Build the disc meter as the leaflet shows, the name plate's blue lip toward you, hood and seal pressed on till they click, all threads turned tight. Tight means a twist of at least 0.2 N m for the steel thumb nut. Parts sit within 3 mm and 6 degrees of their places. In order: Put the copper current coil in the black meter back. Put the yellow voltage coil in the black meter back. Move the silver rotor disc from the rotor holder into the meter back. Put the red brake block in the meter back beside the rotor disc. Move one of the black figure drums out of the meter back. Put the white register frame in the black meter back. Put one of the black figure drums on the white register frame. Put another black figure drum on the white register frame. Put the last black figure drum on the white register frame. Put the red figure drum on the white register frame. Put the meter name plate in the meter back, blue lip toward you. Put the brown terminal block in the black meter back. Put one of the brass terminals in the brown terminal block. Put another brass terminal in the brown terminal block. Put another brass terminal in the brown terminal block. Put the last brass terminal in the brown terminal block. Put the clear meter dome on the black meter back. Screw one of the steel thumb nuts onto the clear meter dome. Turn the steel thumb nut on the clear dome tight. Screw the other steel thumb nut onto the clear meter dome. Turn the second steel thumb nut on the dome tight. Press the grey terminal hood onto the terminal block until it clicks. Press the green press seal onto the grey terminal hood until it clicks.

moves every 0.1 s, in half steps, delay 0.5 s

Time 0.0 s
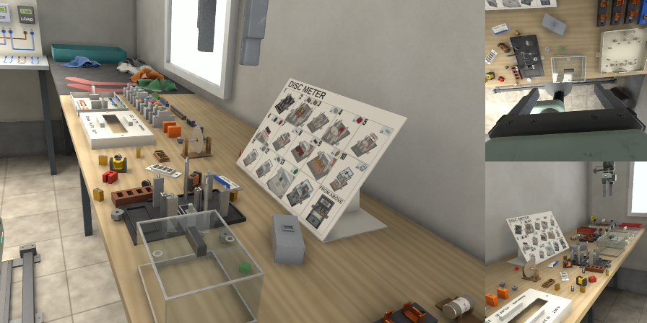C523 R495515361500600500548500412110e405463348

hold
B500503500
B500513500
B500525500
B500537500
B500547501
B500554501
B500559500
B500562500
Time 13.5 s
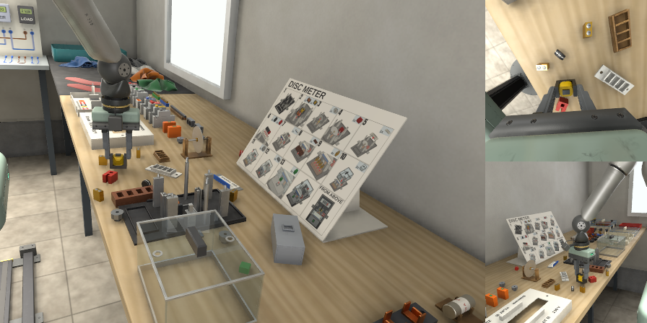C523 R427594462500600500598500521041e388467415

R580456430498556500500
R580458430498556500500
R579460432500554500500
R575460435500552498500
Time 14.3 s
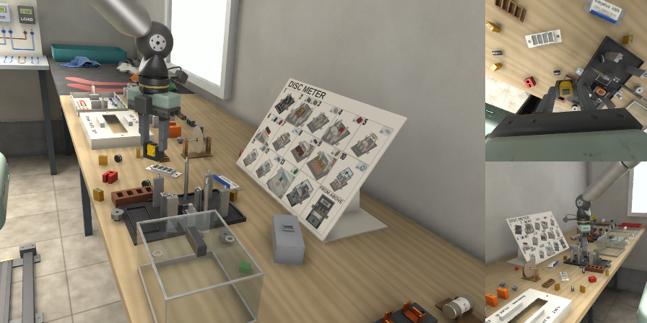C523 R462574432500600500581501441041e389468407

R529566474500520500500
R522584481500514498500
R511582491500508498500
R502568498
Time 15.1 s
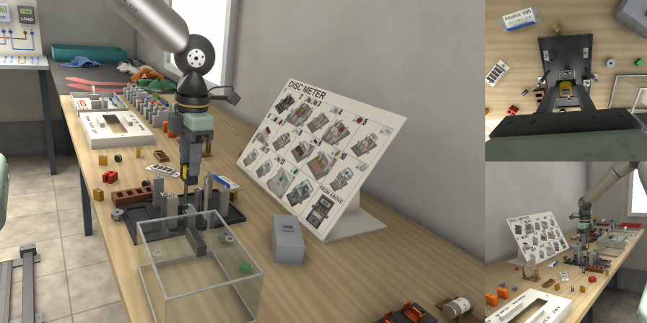C523 R480586417500600500549500413041e407477403

hold
hold
R500508500
R500516500498500500500
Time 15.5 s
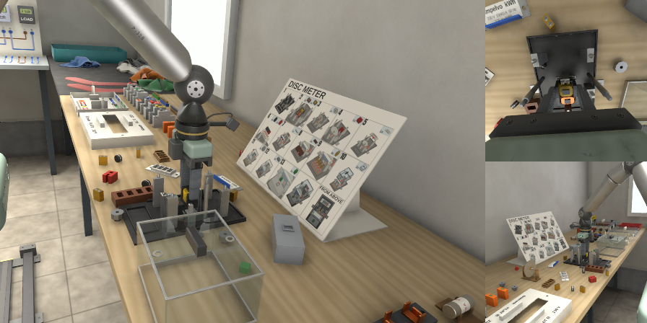C523 R479595417500600500549500413041e411479403

R500518500
R500512500
hold
hold
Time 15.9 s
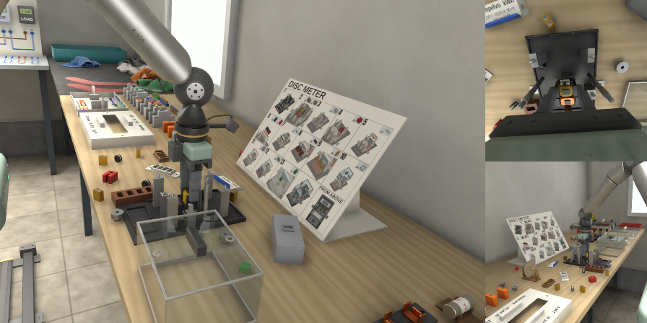C523 R480597417500600500549500413041e411479403

hold
R500500500500500500510
R500500500500500502509
hold
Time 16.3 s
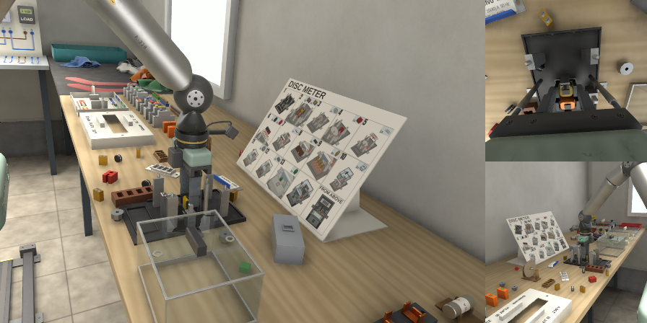C523 R480599417500600500549499413041e413481403

hold
R498488500
R500468500500500498500
R500442502500502498500
R499418508500504500500
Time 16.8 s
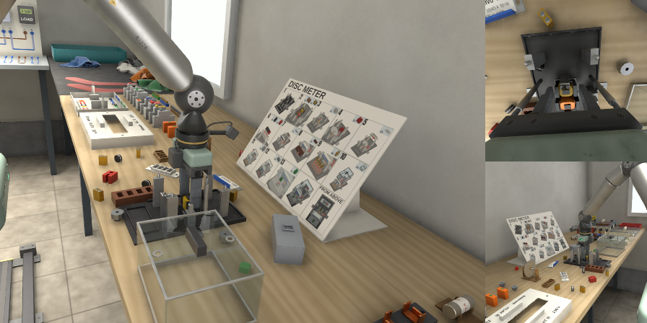C523 R480599417500600500549500413050e413481403

R500414516500508500463
R499428524500514500500
R497454543500522500500
R496478569500534500500
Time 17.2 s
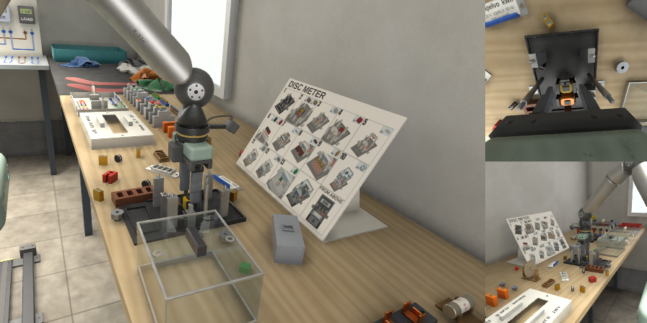C523 R480592417501600500548499412050e409478404

R495492591500546502500
R494500605500554502500
R493502610500558500500
R491504614500558500500
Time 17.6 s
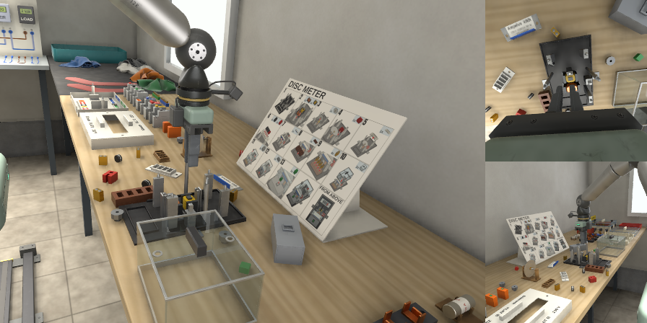C523 R479576423501600500538499408013e402473407

R493506612500558500500
R493506614502560500500e514518551
R493506614502560500500e514520553
R493506614500560500500e511524559
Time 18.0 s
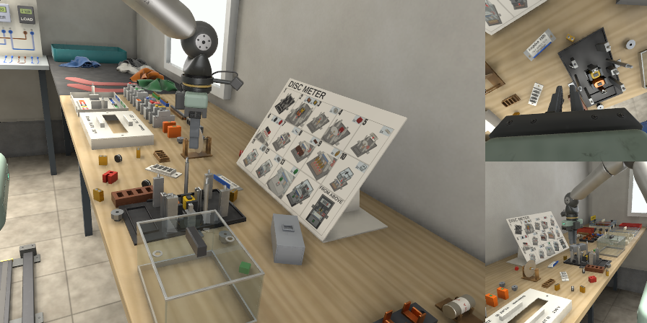C523 R478575448500600499494499400013e403475417

R493506610500558498500
R492504606500554498500
R493504595502548500500
R495504579502542500500
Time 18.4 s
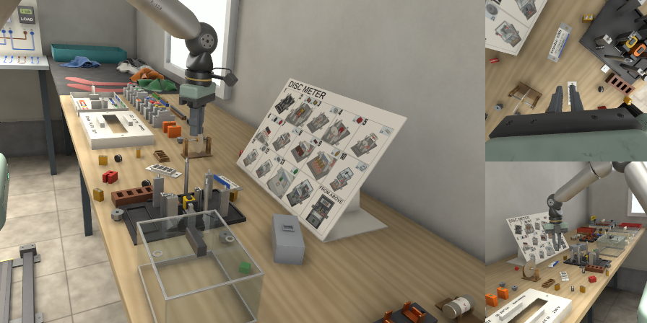C523 R476577471499600500455500411013e406479429

R496502555500532500500
R497502539500520500500
R501502522502512500500
hold
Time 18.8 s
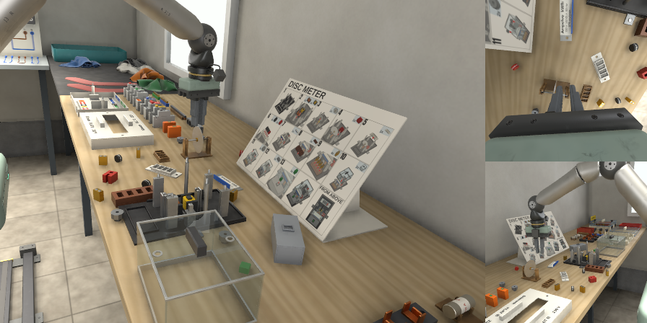C523 R474578494500600500423500436013e408486443

R500500500
hold
hold
R500514498
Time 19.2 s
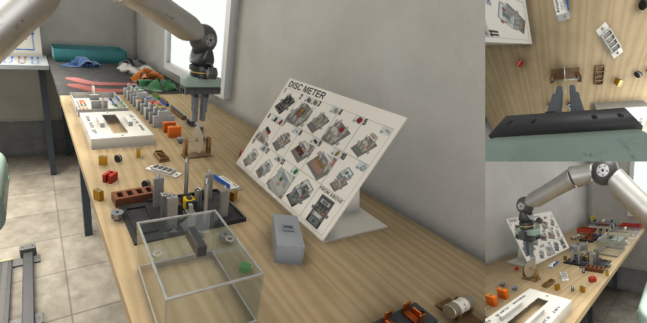C523 R474578504500600500413500451013e408489449

R500530498498500500500
R502538498
R500538500
R500530500
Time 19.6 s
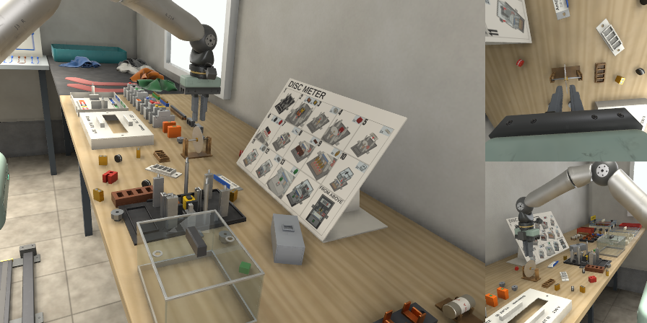C523 R474578504500600501413500452013e408489449

R500520500
R500508500
R500502500
R500500500500500500487
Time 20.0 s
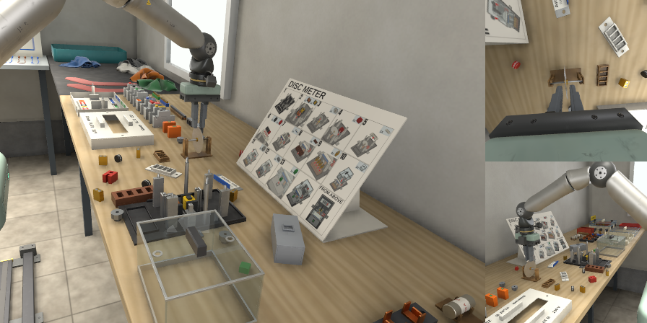C523 R474586503499600500413499452013e410492451

hold
hold
hold
hold
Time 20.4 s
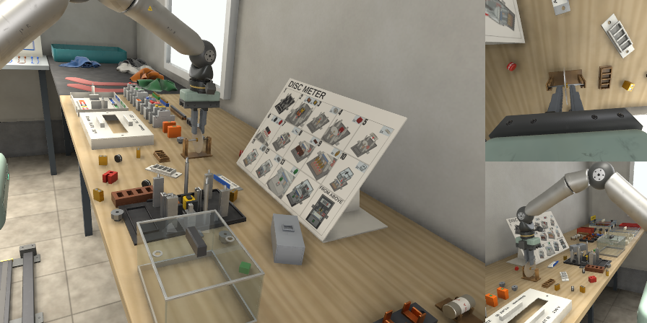C523 R474589503499600500413499452013e411493451

hold
R500476498
R501454490
R501444462
R502446433
R501450407
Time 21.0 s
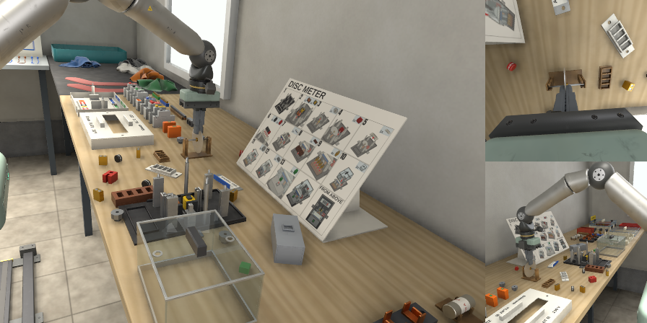C523 R474588503499600500413499452000e411492451

R501456391
R502462385
R502464385
R502466383
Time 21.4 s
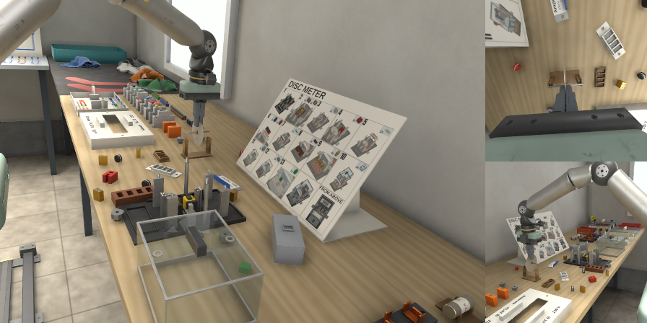C523 R474579498500600500413500452000e407486445

R502466383
R502466383
R502468385
R502476385
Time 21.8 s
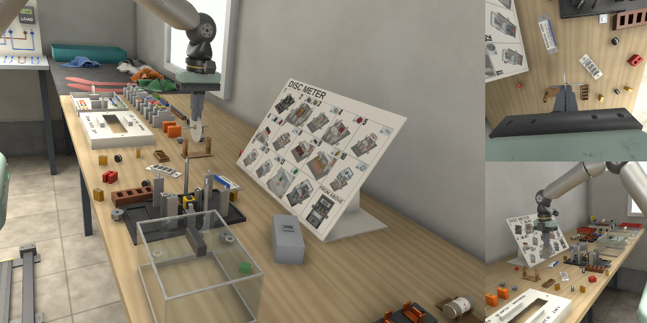C523 R475569473500600500412500452000e400476431

R503488391
R501508407
R501526425
R503556439
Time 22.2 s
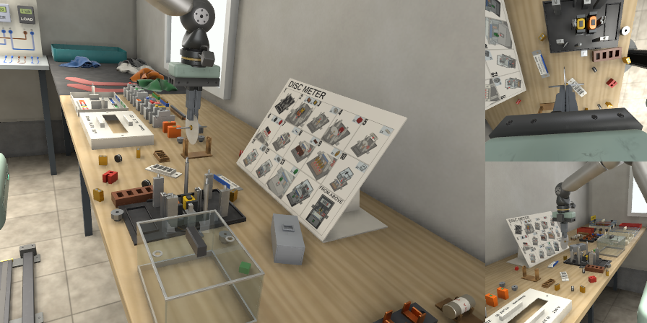C523 R475562447500600500413500451000e394471421

R502582447e532514484
R500586466
R500574482
R501554494
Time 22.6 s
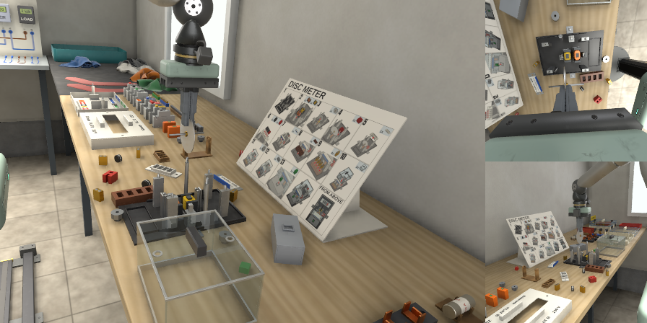C523 R475562423500600500413500452000e392469415

R500534498
R500516500
hold
hold
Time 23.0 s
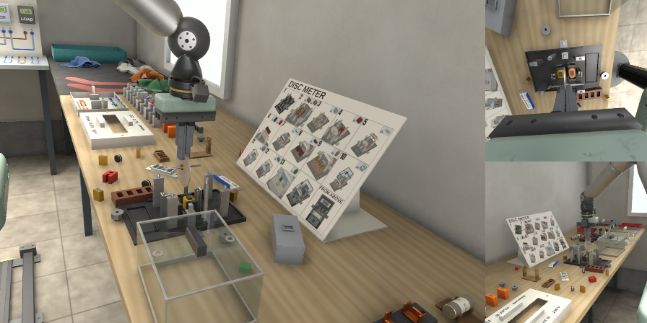C523 R476580415499600500413499451000e400473413

hold
R500510500
R500520500
R500518500
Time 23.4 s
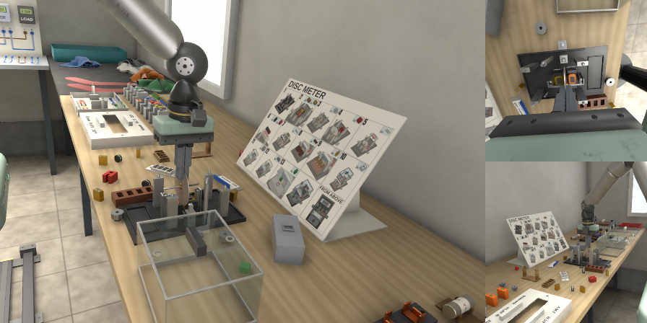C523 R476585415499600500413499452000e402474413

R498512500
R500508500
hold
hold
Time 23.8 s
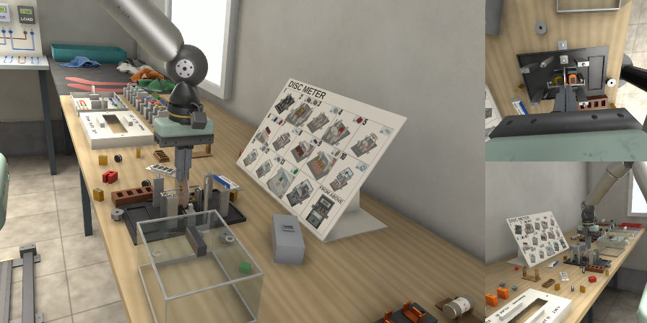C523 R476587415500600500413499452000e403474413

R500500500500500500512
hold
hold
hold
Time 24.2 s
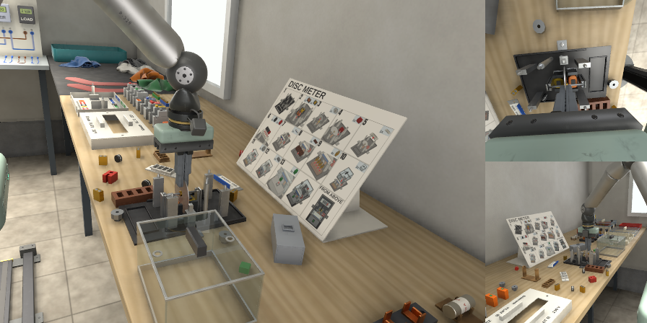C523 R476588414500600500413499452000e404475413

R500496500
R500478500
R498458500
R494454503500494500500
R491460507500484500500
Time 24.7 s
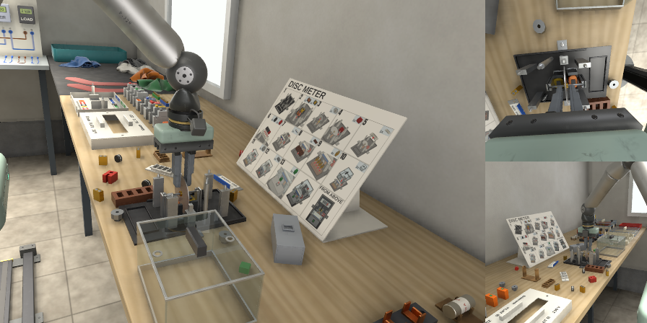C523 R476589415500600500413499452012e404475413

R478480515500468500500
R466498522500454500523
R459506527500444500500
R455508528500438500500
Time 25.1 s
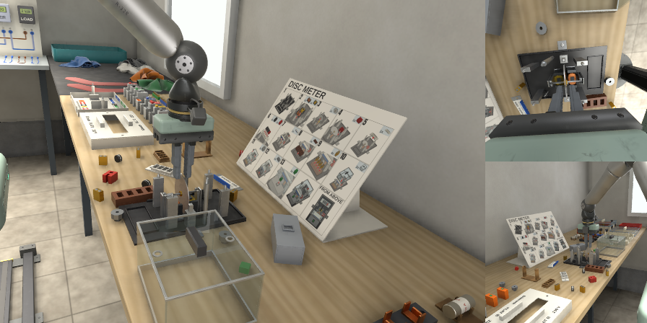C523 R475580415500600500414499448012e400473413

R453510528500436500500
R455514530500436500500
R455516530500436502500
R453516528500438502500
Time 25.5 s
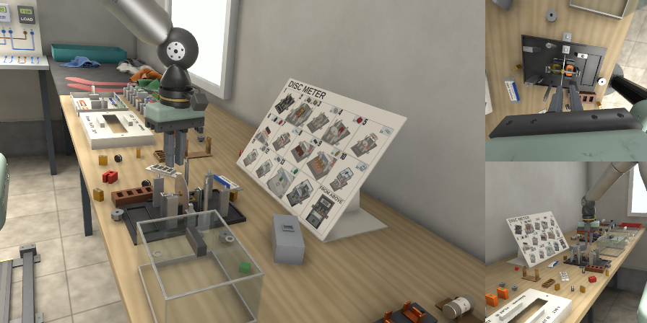C523 R468579419500600499434500425035e394470412

R453516528500438500500
R453518530500436500500
R455518530500436500500
R455518528500438500500
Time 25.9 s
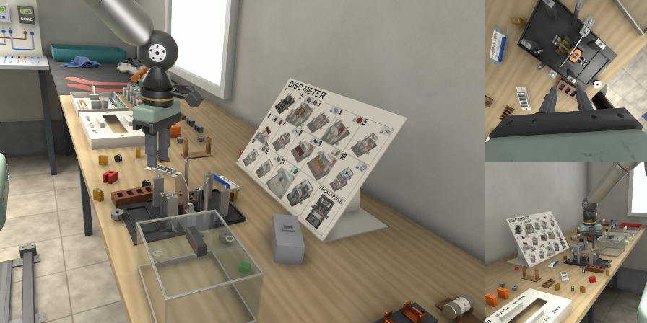C523 R458582426500600499479500402035e388468412

R455518528500438502500
R455518530500436502500
R455518530500436500500
R455518528500438500500
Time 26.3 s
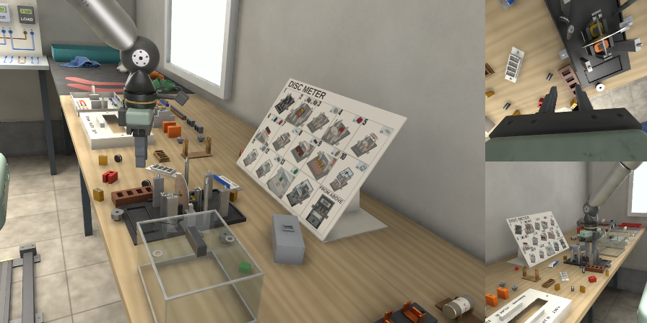C523 R448586432501600500528499404035e384466412

R457518527500440502500
R459516527502442502500
R464518522502452500500
R472518517500462500500
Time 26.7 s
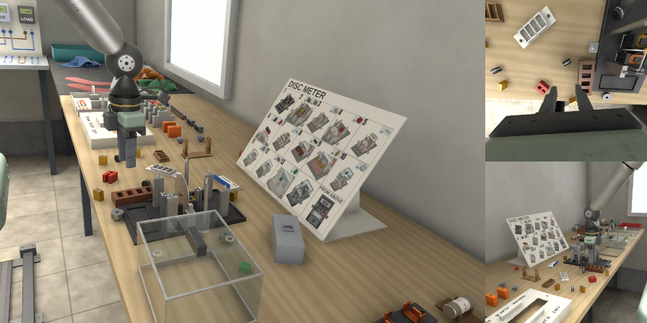C523 R438590439500600500570499429035e381465413

R481518512500474500500
R489516507500486500500
R494510503500494500500
hold
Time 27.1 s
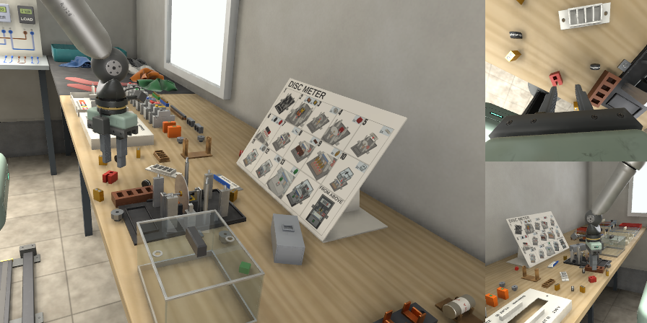C523 R428595445500600500595500468035e380465414

hold
hold
R500518500
R500534500
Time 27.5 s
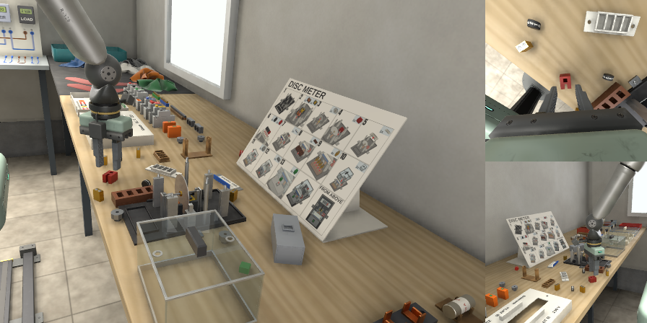C523 R425597446500600500598500478035e382466415

R502534500
R500524500
R498514500
hold
hold
